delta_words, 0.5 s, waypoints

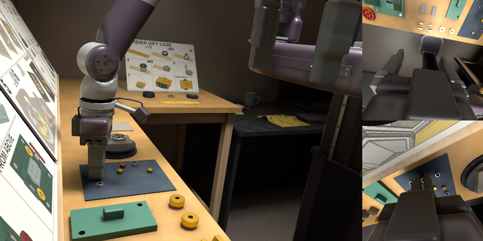R -146 282 541, 0 100 0, -13 0 99, 11. L 126 17 336, 0 100 0, -37 0 93, 94. Base. Camera 304, 3 28 96, 99 -10 0

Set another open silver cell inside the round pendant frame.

R up 50 away 50 ccw 6 close 4 L away 1 B500500500
